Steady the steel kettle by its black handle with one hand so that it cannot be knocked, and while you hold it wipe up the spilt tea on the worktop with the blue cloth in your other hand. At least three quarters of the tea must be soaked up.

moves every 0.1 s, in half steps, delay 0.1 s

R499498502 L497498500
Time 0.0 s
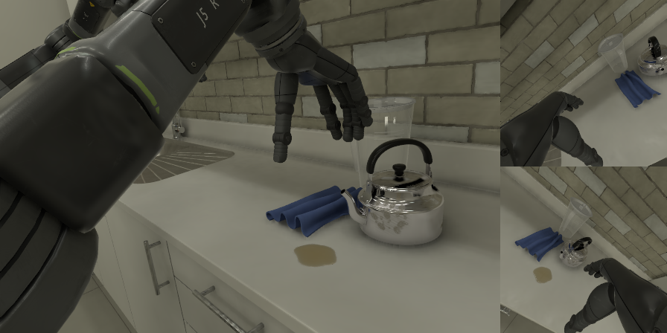C517 R518522361500600500577500564096t515488623i521606624m504606625r487607622l472604602e465511287 L460499446500600500424500435096t515512623i521394624m504394625r487393622l472396602e387472485

R499496502 L497500500
L499504502
Re500500500 L499512502e501508498
R496496502e498500499 L497518503e501514498
Re498498499 L497522503e503522500
Re498496499 L497522503e504524501
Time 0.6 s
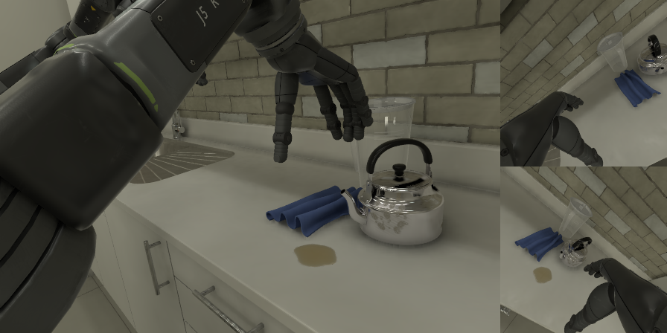C517 R518522361500600500577500564096t515488623i521606624m504606625r487607622l472604602e464510286 L460503446500600500424500435096t515512623i521394624m504394625r487393622l472396602e387475485

R499494502e497498500 L497530500e506530502
Re499502502 L499534502e506532502
Re497506503 L499538502e507536504
Re497508503 L499538502e507538504
Re498510506 L497542503e509542505
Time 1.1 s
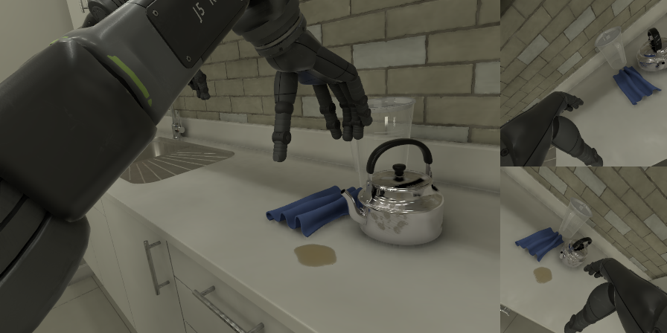C517 R518522361500600500577500564096t515488623i521606624m504606625r487607622l472604602e464510287 L460512446500600500424500435096t515512623i521394624m504394625r487393622l472396602e388484486

R497496500e499514507 L497544503e510546506
Re501516508 L499544502499500502500e512546505
Re501516508 L497542500e512544505
Re501518511 L497542500e513544506
Re501518511 L497538500e513544506
